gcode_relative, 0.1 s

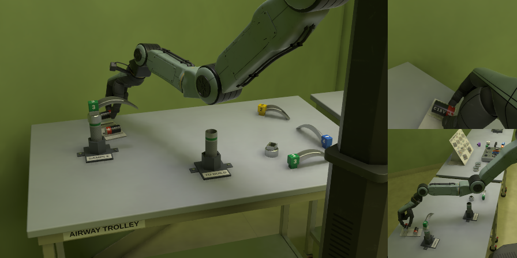R 854 29 57, 7 32 -95, 98 -21 0, 9, tips 19 36 148, 21 74 150, 8 53 83, -13 49 74. Base. Camera -537 802 697, 71 -57 -41, -63 -77 -1

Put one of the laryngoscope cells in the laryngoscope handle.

G91 G1 X-11.5 Y-1.2 Z15.0 A-2.2 B0.3 C0.0 S0.0
M100 (middle) 0.0 0.1 -1.5
M100 (ring) 0.0 0.1 -1.9
